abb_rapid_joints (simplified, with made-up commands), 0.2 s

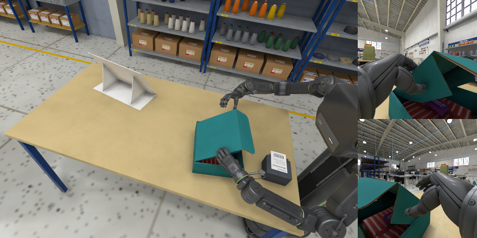R joints 19 48 -20 105 110 -31 -15, 540 -161 201, 18 83 -52, 81 18 56, 63, tips 13 1 105, 18 77 106, 4 77 105, -11 77 102, -23 78 91. L joints 23 31 -19 91 114 -41 -30, 570 115 176, 11 -90 -41, -77 19 -61, 36, tips 12 -15 104, 17 -62 105, 4 -64 105, -10 -66 102, -23 -64 92. Torso joints 714. Base. Camera 788 648 906, 2 -70 -72, -99 -10 7
T_ROB_R: MoveAbsJ [19.1,48.1,-20.0,105.1,109.6,-31.0,-14.9], v10, fine, tool0;
T_ROB_R: g_MoveTo 63.4;
T_ROB_R: Set_thumb [12.9,1.2,104.6];
T_ROB_R: Set_index [18.0,77.0,105.5];
T_ROB_R: Set_middle [3.8,77.4,105.2];
T_ROB_R: Set_ring [-10.5,77.4,102.4];
T_ROB_R: Set_little [-22.6,77.7,90.7];
T_ROB_L: MoveAbsJ [23.1,31.4,-18.5,90.6,114.4,-41.2,-29.9], v10, fine, tool0;
T_ROB_L: g_MoveTo 35.5;
T_ROB_L: Set_thumb [11.6,-14.8,104.3];
T_ROB_L: Set_index [17.4,-62.2,105.2];
T_ROB_L: Set_middle [3.9,-63.7,105.4];
T_ROB_L: Set_ring [-10.3,-66.1,102.1];
T_ROB_L: Set_little [-23.3,-64.3,91.6];
Set_torso [714.4];
Set_base [0.0,0.0,0.0];

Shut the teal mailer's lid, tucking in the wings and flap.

T_ROB_R: MoveAbsJ [25.7,61.6,-29.9,117.6,79.2,-25.7,22.2], v300, fine, tool0;
T_ROB_R: g_MoveTo 64.1;
T_ROB_R: Set_thumb [12.5,1.1,104.5];
T_ROB_R: Set_index [17.9,77.3,105.5];
T_ROB_R: Set_middle [3.8,77.8,105.2];
T_ROB_R: Set_ring [-10.5,77.7,102.4];
T_ROB_R: Set_little [-22.9,79.2,90.7];
T_ROB_L: MoveAbsJ [23.2,31.3,-18.8,90.4,114.3,-41.0,-29.6], v10, fine, tool0;
T_ROB_L: g_MoveTo 33.7;
T_ROB_L: Set_thumb [13.2,-15.3,104.4];
T_ROB_L: Set_index [17.3,-62.0,105.2];
T_ROB_L: Set_middle [3.6,-61.5,104.8];
T_ROB_L: Set_ring [-10.3,-66.0,102.1];
T_ROB_L: Set_little [-23.8,-63.9,91.7];
Set_base [0.1,0.0,0.0];
